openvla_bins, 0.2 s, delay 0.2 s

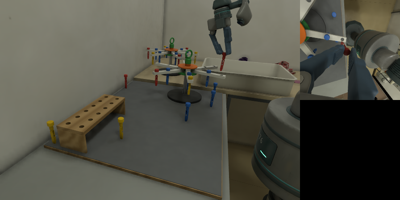R 328 -204 816, 20 95 22, 76 -2 -65, 17. Base. Camera 409, 3 -91 -41

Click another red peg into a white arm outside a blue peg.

128 128 128 128 127 127 24 128 128 128
